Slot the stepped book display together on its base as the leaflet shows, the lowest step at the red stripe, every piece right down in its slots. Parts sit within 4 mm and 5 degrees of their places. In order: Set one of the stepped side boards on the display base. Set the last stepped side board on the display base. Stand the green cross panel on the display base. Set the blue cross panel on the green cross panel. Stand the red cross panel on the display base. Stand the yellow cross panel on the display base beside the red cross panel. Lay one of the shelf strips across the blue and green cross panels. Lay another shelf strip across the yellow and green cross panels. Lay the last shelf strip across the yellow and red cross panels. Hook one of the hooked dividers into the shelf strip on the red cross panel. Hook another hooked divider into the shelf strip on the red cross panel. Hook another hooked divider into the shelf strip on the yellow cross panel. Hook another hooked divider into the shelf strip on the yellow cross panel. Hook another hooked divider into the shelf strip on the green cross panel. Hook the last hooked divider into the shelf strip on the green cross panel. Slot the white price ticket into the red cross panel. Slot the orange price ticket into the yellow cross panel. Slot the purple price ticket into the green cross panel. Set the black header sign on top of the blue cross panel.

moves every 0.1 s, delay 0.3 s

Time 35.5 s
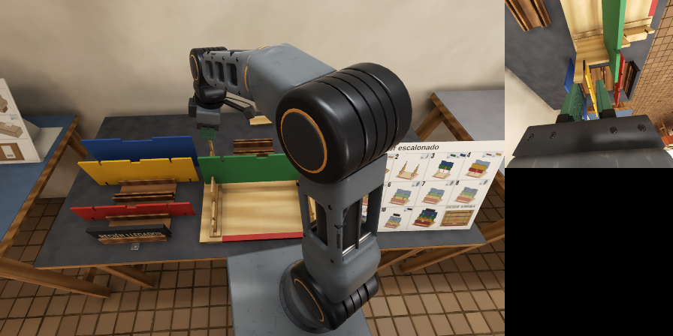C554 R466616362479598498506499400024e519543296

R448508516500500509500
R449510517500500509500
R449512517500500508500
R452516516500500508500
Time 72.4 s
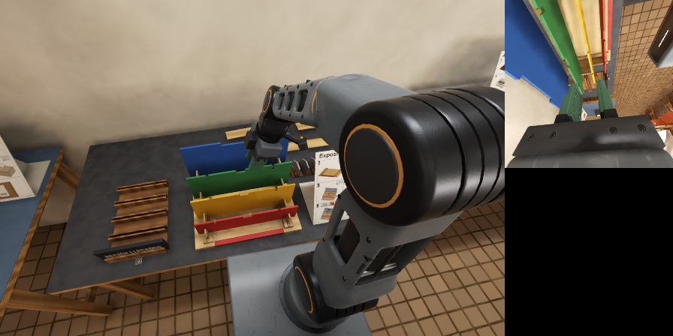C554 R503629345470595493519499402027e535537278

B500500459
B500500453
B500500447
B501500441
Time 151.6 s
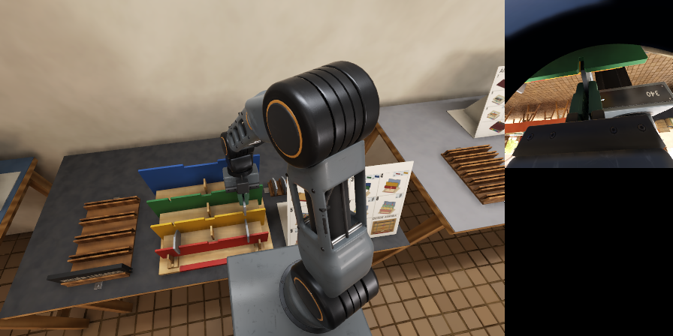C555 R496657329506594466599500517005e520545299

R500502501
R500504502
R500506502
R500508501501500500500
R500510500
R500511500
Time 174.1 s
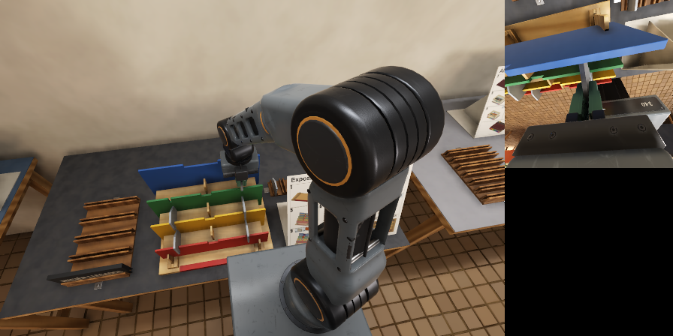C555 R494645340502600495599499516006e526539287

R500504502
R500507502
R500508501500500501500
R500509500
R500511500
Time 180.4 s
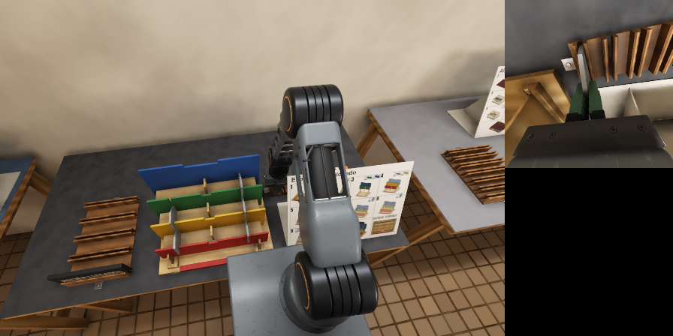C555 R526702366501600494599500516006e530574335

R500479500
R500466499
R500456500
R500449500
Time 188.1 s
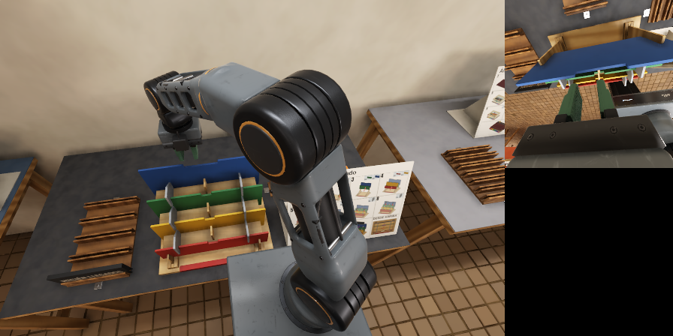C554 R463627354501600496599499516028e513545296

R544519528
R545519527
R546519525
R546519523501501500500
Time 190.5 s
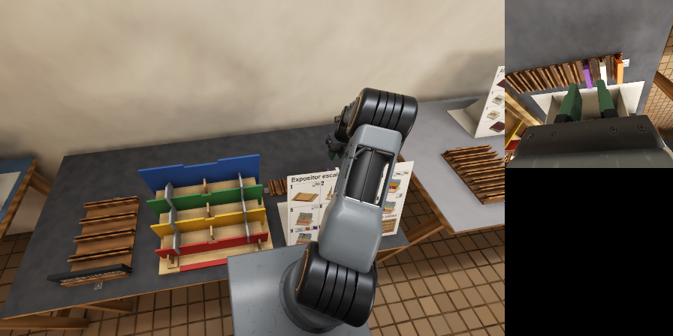C555 R588684391500600499599500516028e564578332

R502514501
R500505500
R500501500
hold
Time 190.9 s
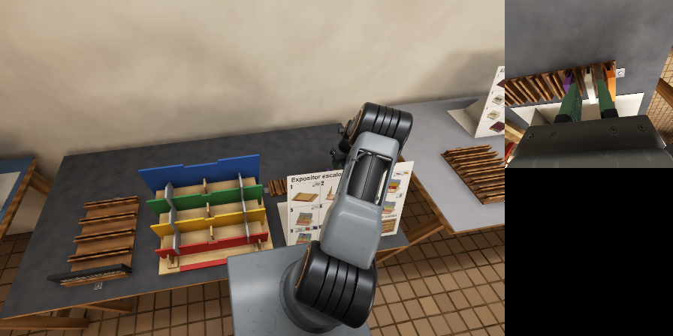C555 R593696390501600499599500516028e568587335

hold
R499508500
R499516500
R500518501
R500516500
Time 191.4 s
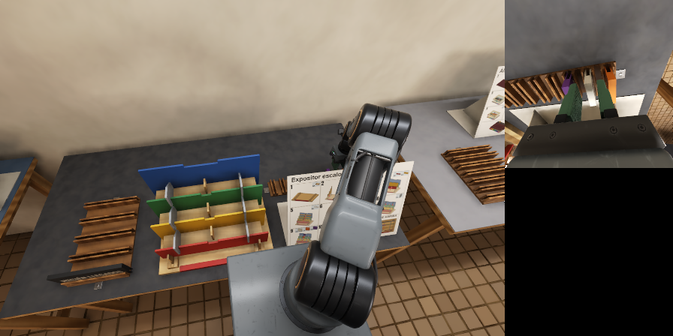C554 R593696390501600499599499516028e568588336

R500514500
R500510500
R500506500
hold
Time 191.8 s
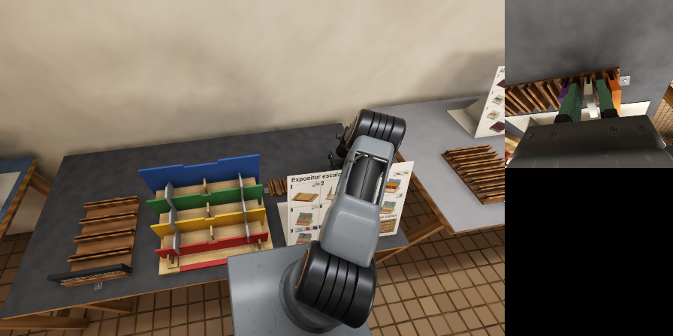C554 R593704390501600499599499516028e568593337

hold
R500499500500500500472
hold
hold
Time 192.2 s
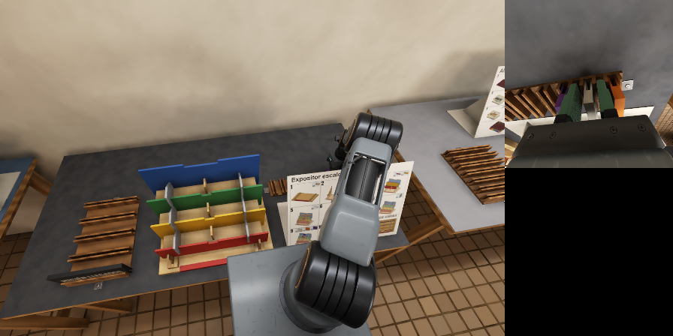C555 R593706391501600499599499516028e568595338

hold
hold
hold
R500499500
R500490500
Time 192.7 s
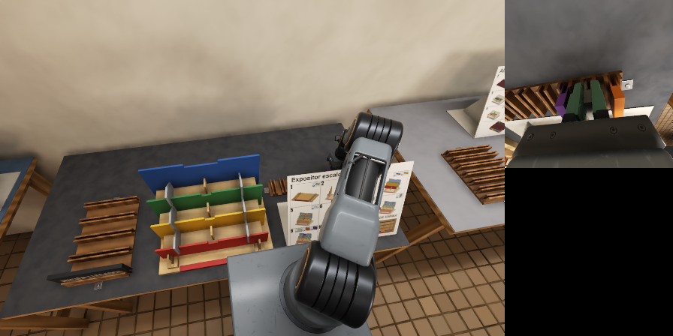C555 R593706391501600499599499516012e568594337

R500479500
R499466499
R499455499
R498448498500501501500
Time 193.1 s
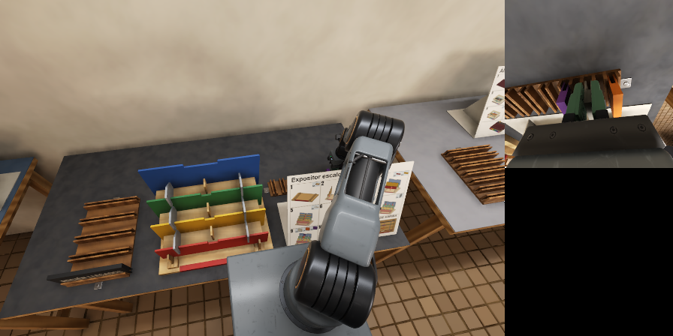C555 R593702391501600499599499516012e568591337

R496446497500502501500
R493446495500503500500
R490447493500504500500
R486449490499505500500
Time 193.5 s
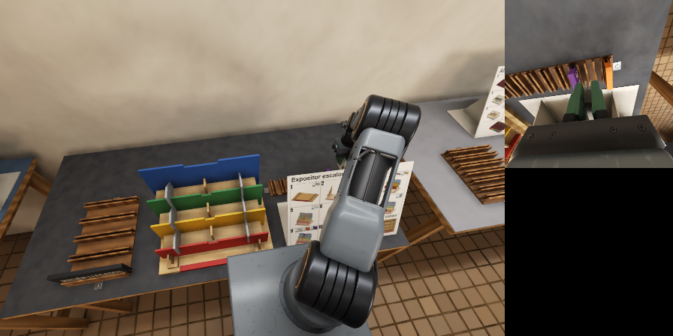C555 R592680390500600500599500514012e565575330

R483451487499506501500
R477454484499509501500
R472458480500511500500
R466465476500513500500
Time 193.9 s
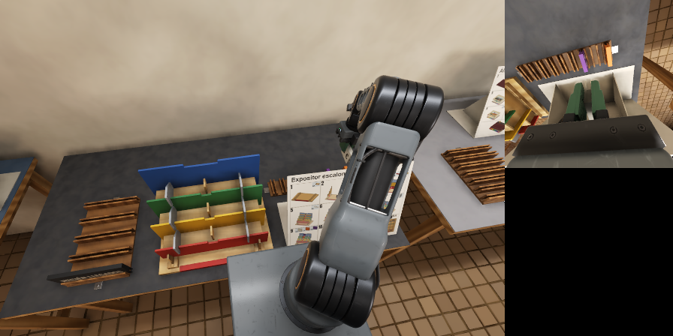C555 R587660386501600500600499508012e561563323

R462472473499515501500
R459481471499516501500
R456488469499517501500
R455494468500517501500
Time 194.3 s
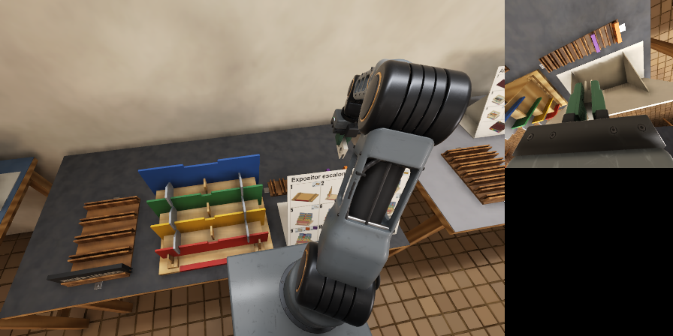C554 R572641376501600500599499487012e550547306

R455498468500517501500
R455500468499518501500
R454500468499518501500
R454500468500518501500
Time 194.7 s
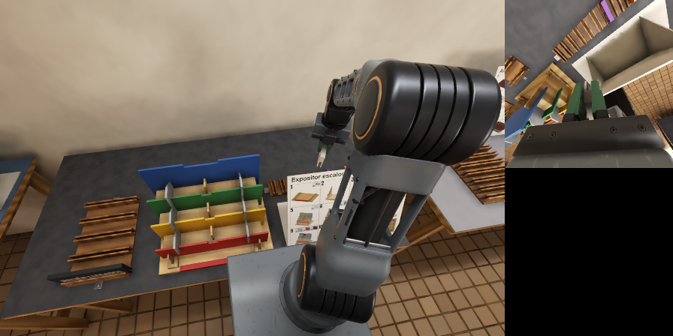C554 R553637362500600501593500463012e541540292

R455500468500517501500
R455500468499517501500
R454501468499518501500
R454500468499518501500
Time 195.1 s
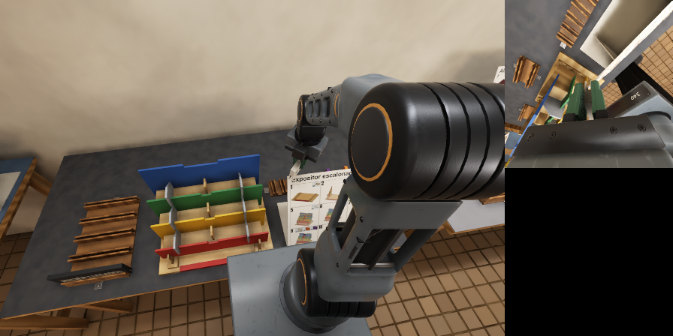C554 R533637348500600501580500439012e537537279

R455500468500518501500
R455502468500518501500
R454504468499518501500
R455508468499517501500
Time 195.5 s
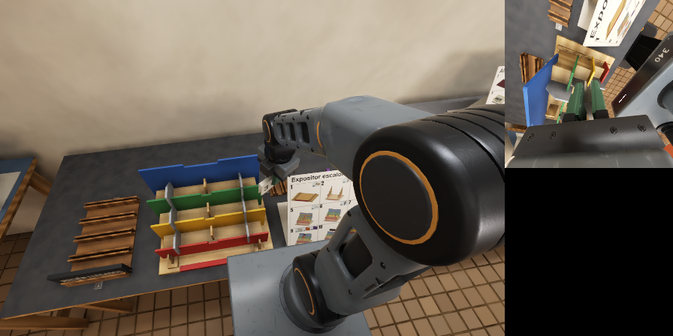C554 R513637334501600501560500420012e537536270

R456513468499517501500
R458520470499516501500
R461527473499515501500
R468536478499513501500
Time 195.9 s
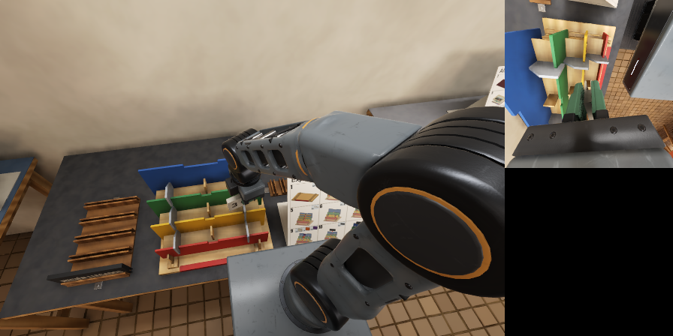C554 R494640320501600501537500407012e536536270

R475543483500510501500
R483547489500506500500
R490547494500503500500
R496539498500502501500
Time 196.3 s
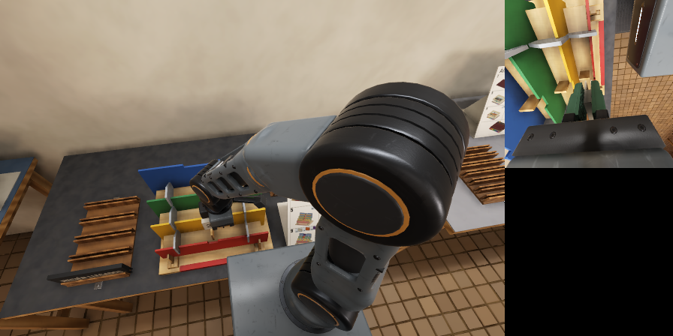C554 R480656310501600500519500402012e522538279

R499527499
R500515500
R500506500
hold
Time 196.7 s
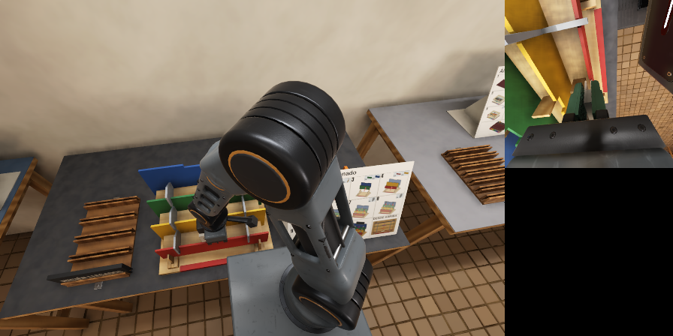C555 R477672308500600500516500401012e507545288

hold
hold
R500502500
R501504499
R501506499
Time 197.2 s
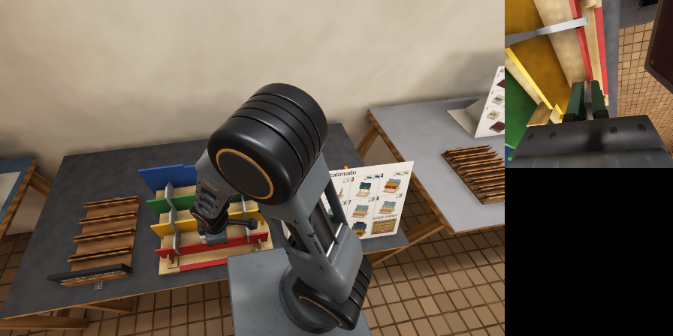C554 R477674308500600500516500401012e506546289

R500508500
R499511501
R500513500
R500512500
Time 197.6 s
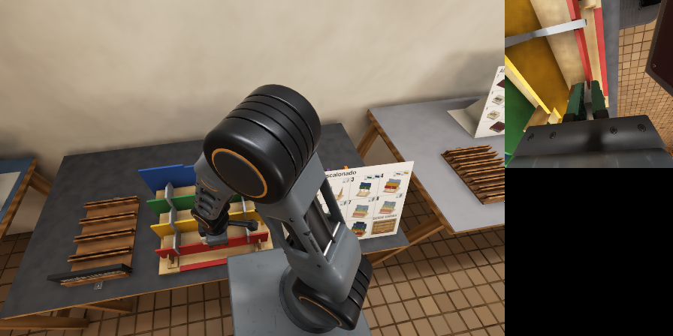C554 R477676308500600500516500401012e504547291

R500510500
R500506500
hold
hold
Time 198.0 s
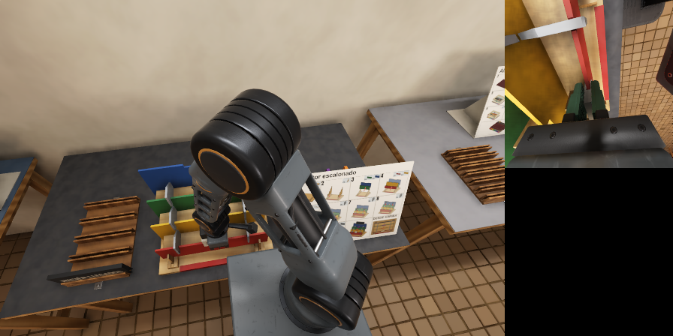C554 R477681308500600500516500401012e500550293

R500502500500500500516
hold
hold
hold
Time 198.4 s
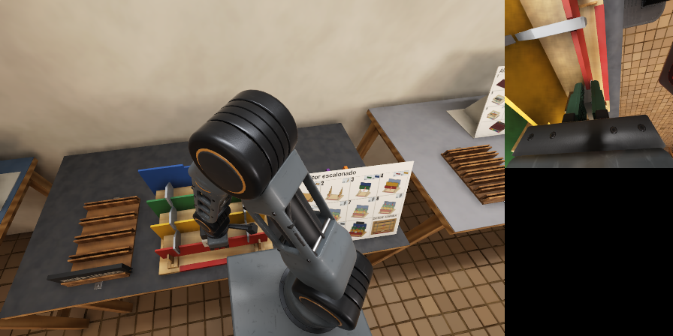C554 R477682308500600500516500401012e499551294

hold
hold
R501498500
R500490500
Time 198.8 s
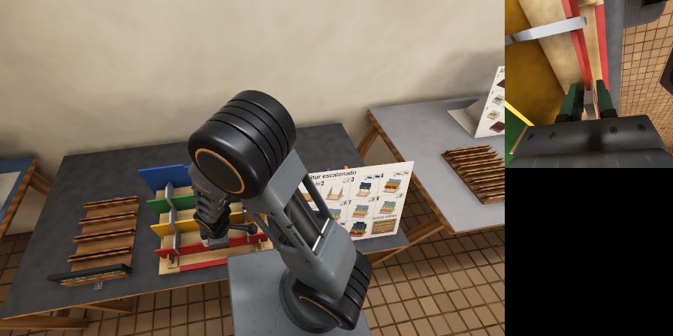C555 R477682308500600500516500401028e499551294

R500479500
R501466500
R503456501499499500500
R507451505499497500500
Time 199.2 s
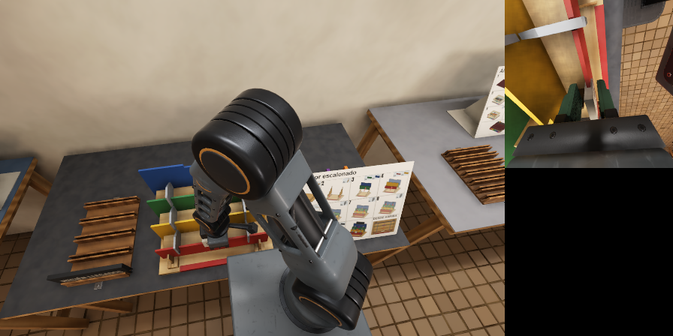C555 R477677308500600500516500401028e503548291

R513451509500495499500
R522456515500492499500
R530462520500490500500
R536472524500487500500
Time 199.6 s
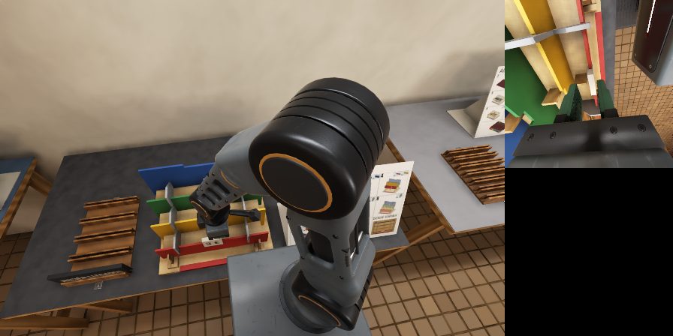C554 R480657310500600500520500402028e521539280

R541480527500485499500
R544487530500484499500
R545493531501484499500
R545498531501484499500
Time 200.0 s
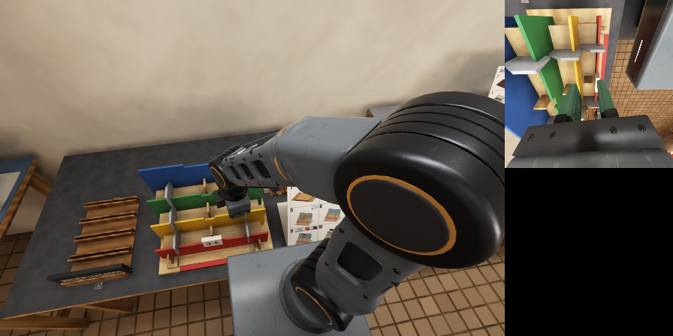C554 R496644320499600499538500408028e535536272

R546501531500483499500
R546502532500483499500
R546502532501484499500
R546503531501484499500
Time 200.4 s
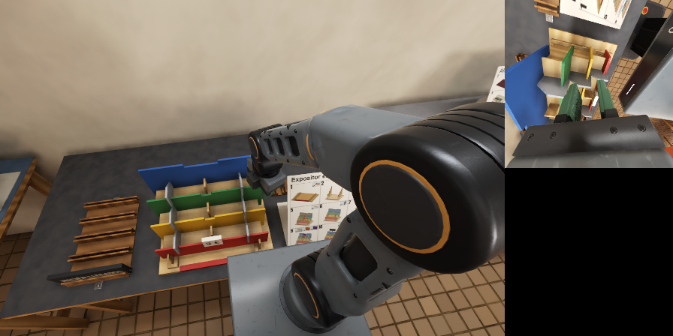C554 R513642332499600500557500418028e536536272

R546503531501483499500
R546503531500483499500
R546503531500484499500
R546503531501484499500
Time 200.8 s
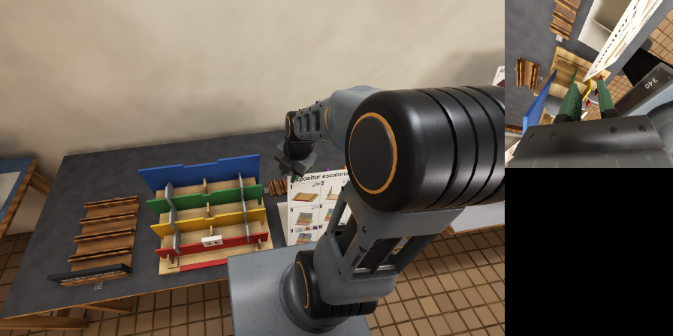C555 R535643347499600500578501437028e537537283

R546503531501483499500
R546503531500483499500
R547503531500484499500
R546505531501484499500
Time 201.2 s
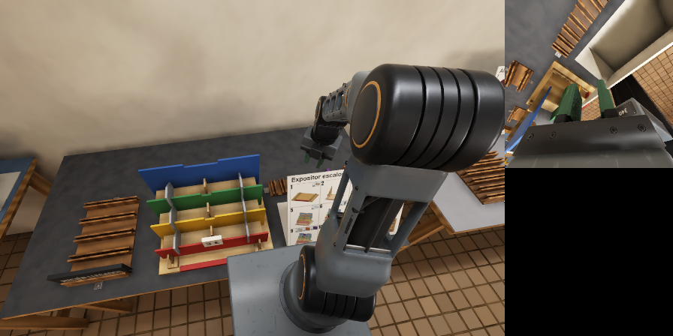C554 R555644360499600499591501458028e543541295

R545508531501484499500
R545513530500484499500
R543519529500484499500
R540527527500486500500
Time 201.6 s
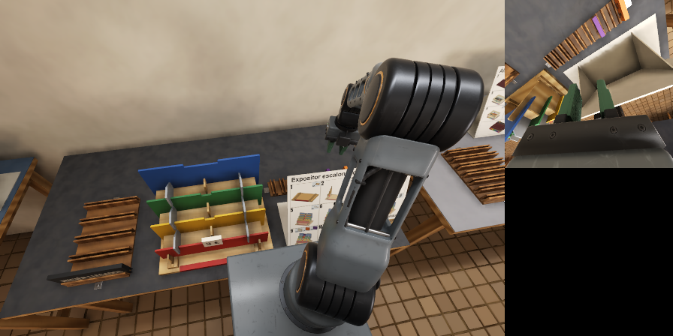C554 R575646374500600500598500482028e552548308

R536534524500488500500
R530541521501489499500
R525546517501491499500
R519550513501493499500
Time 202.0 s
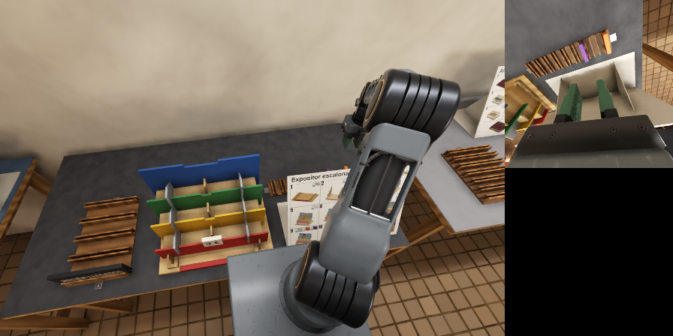C555 R592657385499600498600501503028e562561321

R515552509501495500500
R510552506501497500500
R506549504500498499500
R503539502
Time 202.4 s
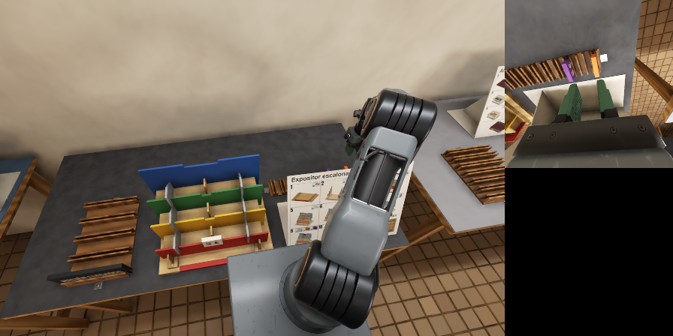C555 R601678391500600499599500514028e569578330

R501528501
R500515500501500500500
R500506500
R500502500
